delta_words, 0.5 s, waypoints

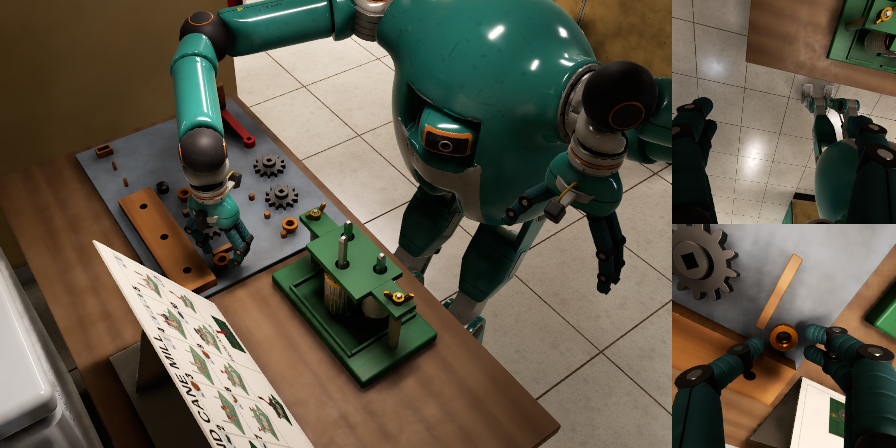R -191 876 760, 0 100 0, 93 0 -37, 38, tips 0 -28 146, 12 27 146, -12 27 147. L 300 622 556, 0 100 0, -70 0 71, 126, tips 0 75 145, 12 -74 147, -12 -74 147. Base. Camera 928, 1 73 69, 100 -2 0

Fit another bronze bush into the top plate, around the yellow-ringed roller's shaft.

R down 14 away 1 tipaway 0 close 7t500505500i500496500m500495500 L right 0
